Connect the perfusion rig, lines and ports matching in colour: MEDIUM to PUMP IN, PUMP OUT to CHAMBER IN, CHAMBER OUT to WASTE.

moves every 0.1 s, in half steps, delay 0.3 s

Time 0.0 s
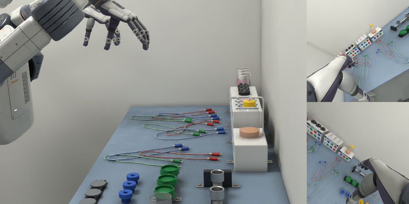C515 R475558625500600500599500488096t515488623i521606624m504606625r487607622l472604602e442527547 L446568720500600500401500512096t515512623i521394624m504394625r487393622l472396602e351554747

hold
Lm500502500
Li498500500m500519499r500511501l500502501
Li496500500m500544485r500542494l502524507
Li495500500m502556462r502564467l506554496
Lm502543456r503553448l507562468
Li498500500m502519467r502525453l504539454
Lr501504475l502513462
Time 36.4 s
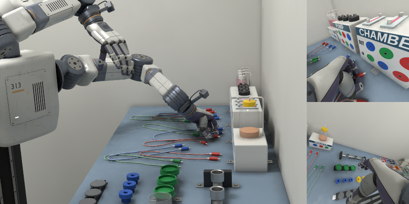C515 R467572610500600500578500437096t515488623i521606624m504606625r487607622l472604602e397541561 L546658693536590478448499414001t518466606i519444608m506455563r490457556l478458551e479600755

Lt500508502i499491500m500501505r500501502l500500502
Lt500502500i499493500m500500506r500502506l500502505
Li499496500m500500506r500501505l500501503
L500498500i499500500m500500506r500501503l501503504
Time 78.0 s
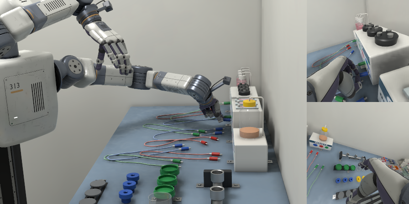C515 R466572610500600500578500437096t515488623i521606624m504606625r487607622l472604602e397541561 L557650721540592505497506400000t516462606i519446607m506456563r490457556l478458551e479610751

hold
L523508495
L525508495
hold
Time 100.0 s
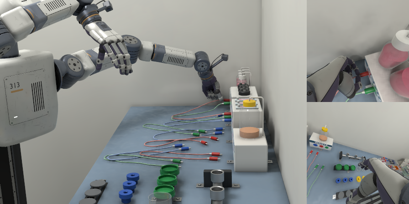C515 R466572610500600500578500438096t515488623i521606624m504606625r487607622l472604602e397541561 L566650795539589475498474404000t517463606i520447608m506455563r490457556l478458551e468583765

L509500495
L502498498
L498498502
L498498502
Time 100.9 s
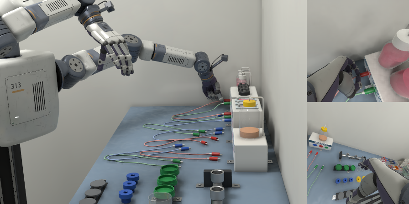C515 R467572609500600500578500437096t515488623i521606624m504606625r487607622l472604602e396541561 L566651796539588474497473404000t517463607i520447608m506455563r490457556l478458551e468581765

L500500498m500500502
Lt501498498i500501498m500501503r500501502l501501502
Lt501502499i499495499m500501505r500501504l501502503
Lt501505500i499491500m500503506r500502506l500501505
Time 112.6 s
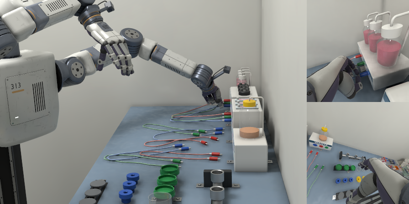C515 R467572610500600500578500437096t515488623i521606624m504606625r487607622l472604602e397541561 L564651774540592504497506400000t517465606i519443607m507457568r490459560l479460555e469576762

L480460502m500500502
L461446505498502500500m500500501r500500502
L442438509496504500500m500500501
L438426511494508497500r500501502
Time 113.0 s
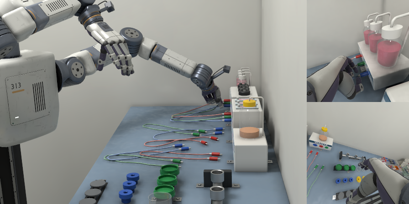C515 R467573610500600500578500437096t515488623i521606624m504606625r487607622l472604602e396541561 L563649774540592504497506400006t517468607i518438608m506457573r490459564l478461559e469574763

L444420509492510497500
L455428509492510497500
L467446506494508499500
L483472504
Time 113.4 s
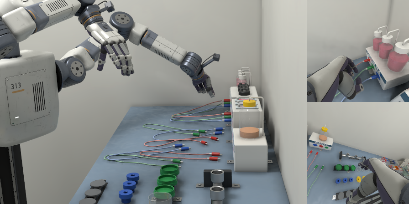C515 R467572610500600500578500437096t515488623i521606624m504606625r487607622l472604602e397541561 L553636776541591501494504400006t517468607i518438608m506457574r490459566l479461560e459557763

L496492501
hold
hold
L500500500 B500499500
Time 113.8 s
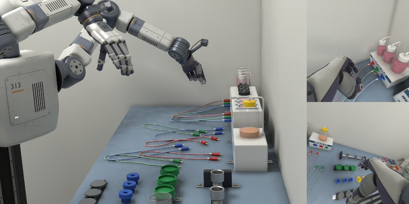C515 R466572610500600500578500437096t515488623i521606624m504606625r487607622l472604602e397541561 L546624777542590495488500401006t517468607i518438608m506457574r490460566l479461560e448547764

B504493500
B511483500
B518471500
B524461500
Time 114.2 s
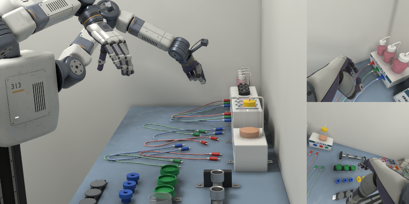C515 R467573610500600500578500437096t515488623i521606624m504606625r487607622l472604602e396541561 L546624777542591495488500401006t517468607i518438608m506457574r490460566l479461560e447547764

B530453500
B532449500
B532448500
B530451500
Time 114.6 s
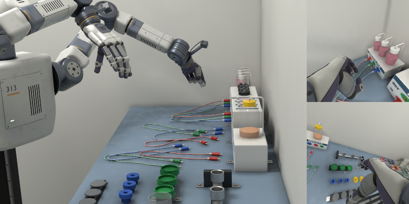C515 R465572597500600500578500437096t515488623i521606624m504606625r487607622l472604602e395541548 L544625764542591495488500401006t517468607i518438608m506457574r490460566l479461560e446547751

B527456499
B522464499
B516475500
B508488500
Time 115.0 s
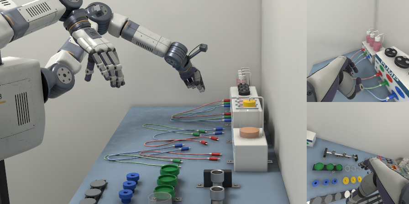C515 R462573570500600500578500437096t515488623i521606624m504606625r487607622l472604602e392541522 L541624737542591495488500401006t517468607i518438608m506457574r490460566l479461560e443547725

hold
hold
hold
hold
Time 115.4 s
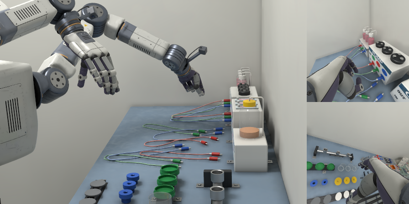C515 R460573555500600501578500437096t515488623i521606624m504606625r487607622l472604602e390541508 L539624723542591496488500401006t517468607i518438608m506457574r490460566l479461560e441547711

hold
hold
hold
hold
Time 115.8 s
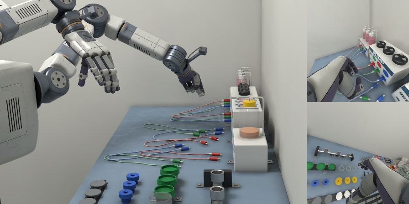C515 R460572558500600500578500437096t515488623i521606624m504606625r487607622l472604602e390541509 L540625725542591495488500401006t517468607i518438608m506457574r490460566l479461560e441547711

hold
hold
L493512479500514500500
L485528460500528500500
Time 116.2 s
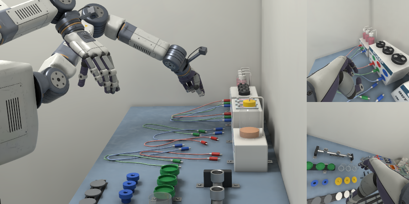C515 R460572557500600500578500437096t515488623i521606624m504606625r487607622l472604602e390541508 L540624724542591495488500401006t517468607i518438608m506457574r490460566l479461560e441547711

L480536449500536500500
L483534445500538500500
L483534443500538500500
L481536443500538500500
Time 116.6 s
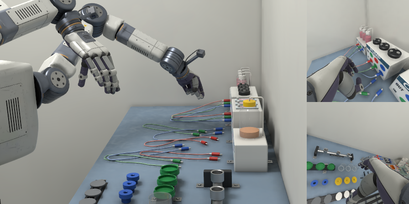C515 R460573557500600500578500437096t515488623i521606624m504606625r487607622l472604602e390541508 L538627720541591491479500402006t517468607i518438608m506457574r490460566l479461560e440546712

L481538445498538500500
L481538443498538500500
L481544441500536500500
L479550439500532500500
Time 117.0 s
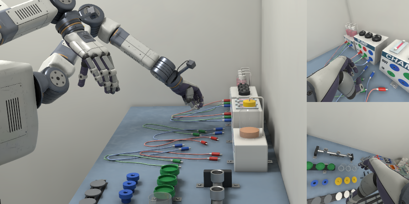C515 R460572557500600500578500437096t515488623i521606624m504606625r487607622l472604602e390541508 L534635708537591480453500412006t517468607i518438608m506457574r490460566l479461560e437547714

L484552448500522500500
L489548462500512500500
L495530479
hold
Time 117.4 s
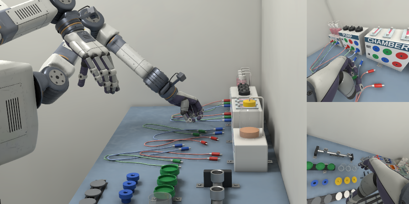C515 R460572557500600500578500437096t515488623i521606624m504606625r487607622l472604602e390541508 L530644695531591471431500427006t517468607i518438608m506457574r490460566l479461560e436552717

hold
hold
L500500502
L502504500500502500500
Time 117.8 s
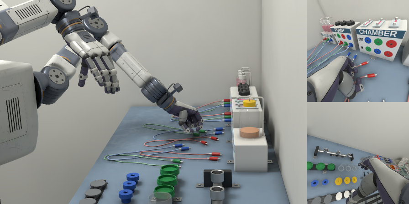C515 R460572557500600500578500437096t515488623i521606624m504606625r487607622l472604602e390541508 L528651689529591469428500431006t517468607i518438608m506457574r490460566l479461560e438557718

L511514493500510500500
L520526484500516500500
L520534482500516500500
L518534486500514500500
L511528489
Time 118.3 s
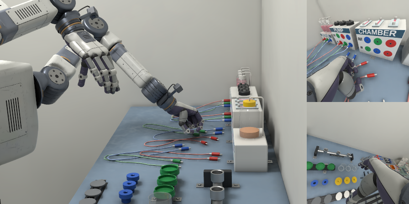C515 R460572557500600500578500437096t515488623i521606624m504606625r487607622l472604602e390541508 L529651689529591469426500433006t517468607i518438608m506457574r490460566l479461560e439558718

L505522495
L500512496
hold
hold
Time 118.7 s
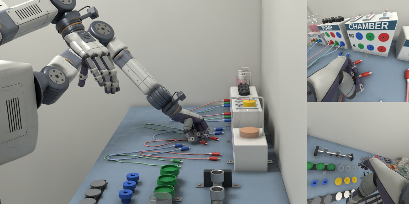C515 R460573557500600500578500437096t515488623i521606624m504606625r487607622l472604602e390541508 L533658686525591466420500441006t517468607i518438608m506457574r490460566l479461560e444563718

Lt500496500i500505500
hold
hold
Lt500498500i501505500
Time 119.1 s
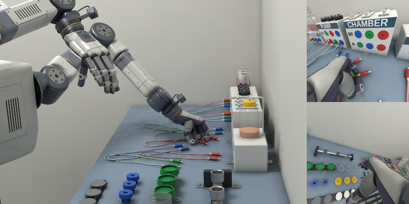C515 R460572557500600500578500437096t515488623i521606624m504606625r487607622l472604602e390541508 L533660686525591466420500440006t518468606i518438608m506457574r490460566l479461560e445565719

Li501505500
Lt500499500
Lt499504500i500505500
Lt500501500i500501500
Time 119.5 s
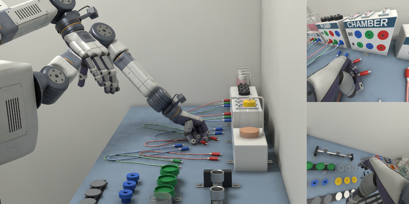C515 R460572557500600500578500437096t515488623i521606624m504606625r487607622l472604602e390541508 L533660685525591466420500440000t518464606i518443608m506457574r490460566l479461560e445565719

Lt500498499i500502498m500500499r500500499l500500499
Lt500495499i500502498m500500497r500500497l500500497
hold
Lt500496499i500503499m500500497r500500497
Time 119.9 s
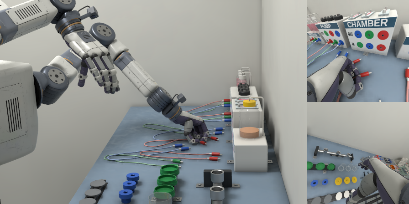C515 R460572557500600500578500437096t515488623i521606624m504606625r487607622l472604602e390541508 L533660685525591466420500440000t518465606i519447608m506457574r490460566l479461560e445565719

Lt500497499m500500497r500500497l501499498
Lt500498499m500500497l501499498
Lm500500497r499499498l500499498
L500498500r499499498l500500498
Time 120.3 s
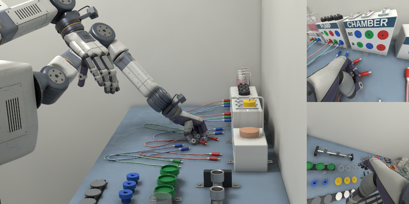C515 R460572557500600500578500437096t515488623i521606624m504606625r487607622l472604602e390541508 L533660685525591466420500440000t518463606i519447607m506456571r491460563l478461557e445565719

L500480500m500500498
L500460500
L500452498500488500500
L501460494498476502500e499478492
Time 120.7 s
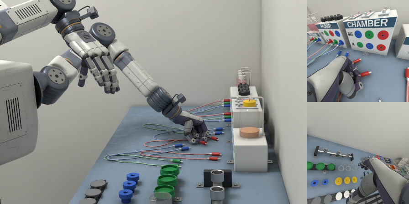C515 R460572557500600500578500437096t515488623i521606624m504606625r487607622l472604602e390541508 L533659685525591466420500440000t518463606i519448607m506456568r490459560l479460554e445565719

L503470490498468502500e509490491
L506480487500466502500e517506494
L508486481500466502500
L509490477500466502500
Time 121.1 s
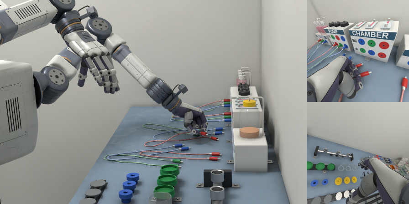C515 R460572557500600500578500437096t515488623i521606624m504606625r487607622l472604602e390541508 L533650685529590468427499432000t518463606i519448607m506456567r490459560l479460554e443560717

L509496475500464502500
L511502475500464502500
L511504477500466502500
L509504479498466502500r500499500
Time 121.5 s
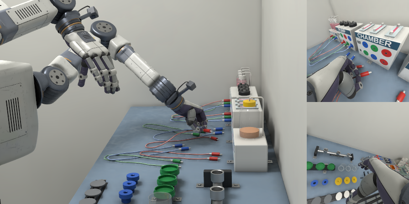C515 R460572557500600500578500437096t515488623i521606624m504606625r487607622l472604602e390541508 L535647681534591476447498416000t518463606i519448607m506456567r490459560l479460554e447563717

L511502479498464502500
L513502475500464502500
L519506476500466502500
L527510481500468502500
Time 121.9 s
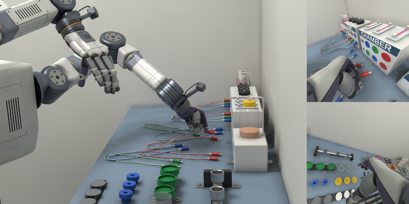C515 R460572557500600500578500437096t515488623i521606624m504606625r487607622l472604602e390541508 L537648677538591485470496405000t518463606i519448607m506456567r490459560l479460554e456572715

L530512488500478502500r500500499
L529514493500488500500
L519508496
L508502499
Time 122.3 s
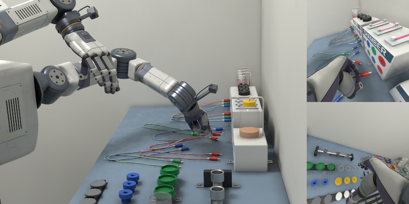C515 R460572557500600500578500437096t515488623i521606624m504606625r487607622l472604602e390541508 L542649673539592494494496400000t518463606i519448607m506456567r490459560l479460554e465587710

hold
hold
hold
hold
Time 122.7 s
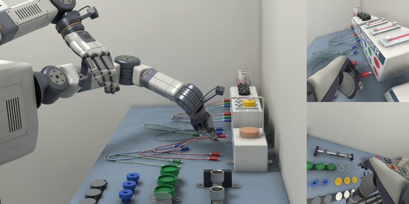C515 R460572557500600500578500437096t515488623i521606624m504606625r487607622l472604602e390541508 L545651672540592495497496400000t518463606i519448607m506456567r490459559l479460554e468593707

hold
L506504501
L514504502
L514504500
L512500499
L516500498
L521500496
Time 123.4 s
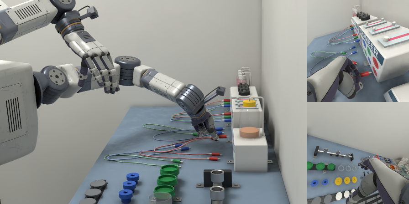C515 R460572557500600500578500437096t515488623i521606624m504606625r487607622l472604602e390541508 L546651672540592495497496400000t518463606i519448607m506456567r490459559l479460554e469593707

L514500498
Lt501497499
Lt501496499r500499500
Lt502495498i501504498m500499499r500499499l500499499
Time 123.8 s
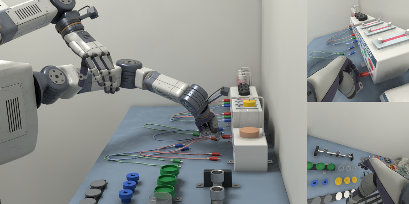C515 R460572557500600500578500437096t515488623i521606624m504606625r487607622l472604602e390541508 L550652672540592495497496400000t517463606i519448607m506456567r490459559l479460554e470596705

L504500499i501505498m500499498r500499498
L507496495t502494497i501506497m500500497l500499498
L513492492m500500497r500499498
L517494492
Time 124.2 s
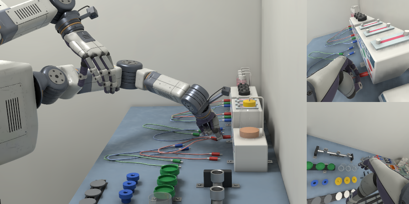C515 R460572557500600500578500437096t515488623i521606624m504606625r487607622l472604602e390541508 L550651672540592495497496400000t516463606i519447608m506456566r490458559l478459553e471596705

L521500495m500499499
L525502495
L525504495
hold
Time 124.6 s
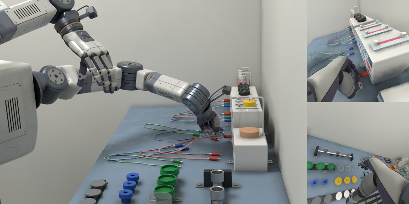C515 R459572557500600500578500437096t515488623i521606624m504606625r487607622l472604602e390541508 L551650671539592495497496400000t517463606i519447607m506455563r490457557l478459551e471597704

hold
L514500498
L508500499
L502500500500500500500
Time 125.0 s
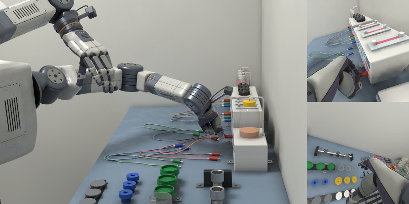C515 R459572557500600500578500437096t515488623i521606624m504606625r487607622l472604602e390541508 L552651671539592495497496400000t517463606i519447608m506455563r490457557l478459551e472599703

L498500502
hold
hold
L498500500t501495498i501505498
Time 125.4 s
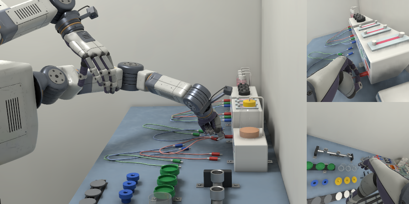C515 R460572557500600500578500437096t515488623i521606624m504606625r487607622l472604602e390541508 L552651671540592495497496400000t517463606i519447608m506455563r490457557l478459551e472598704

Lt501497499i501503499m500500501
Lm500501502r500501501l501500501
Lm500501503r500501502
Ll501501502
L500500500m500500502
Li500502498m500500502r500500501
